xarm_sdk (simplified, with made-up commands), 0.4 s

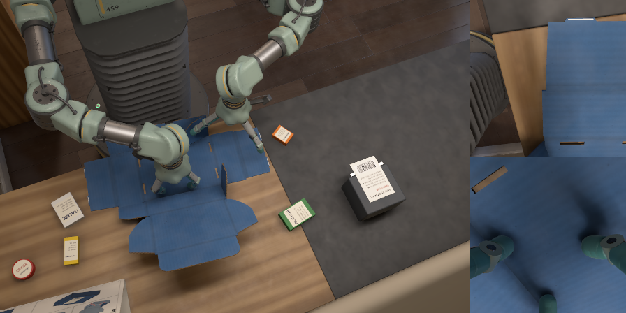R 583 -36 857, 0 1 -100, -37 93 1, 68, tips 0 -42 146, 36 21 146, -37 21 147. L 497 167 884, 1 4 -100, 93 37 2, 142, tips 0 109 127, 95 -55 129, -98 -56 127. Base. Camera 1010 -113 2024, -34 20 -92, 37 93 6
right.set_servo_cartesian([583.0, -35.9, 857.4, 179.5, 0.2, -158.1])
right.set_gripper_position(409)
right.move_thumb(0.0, -42.0, 146.5)
right.move_index(36.4, 20.9, 146.3)
right.move_middle(-36.8, 21.4, 146.6)
left.set_servo_cartesian([497.1, 166.6, 883.6, 178.7, -2.0, 112.0])
left.set_gripper_position(850)
left.move_thumb(0.0, 108.8, 127.2)
left.move_index(95.3, -55.2, 128.7)
left.move_middle(-97.7, -55.8, 126.8)
base.move(0.0, 0.0, 0.0)

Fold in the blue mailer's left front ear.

right.set_servo_cartesian([582.7, -36.2, 843.9, 180.0, 0.0, -158.1])
right.set_gripper_position(453)
right.move_thumb(0.0, -43.4, 146.6)
right.move_index(38.4, 24.8, 148.3)
right.move_middle(-41.8, 24.4, 147.6)
left.set_servo_cartesian([537.7, 178.0, 941.1, 178.9, -2.0, 112.0])
left.move_thumb(0.0, 108.8, 127.1)
left.move_index(95.7, -54.9, 128.1)
left.move_middle(-95.8, -55.9, 127.8)
base.move(-0.1, 0.0, 0.0)
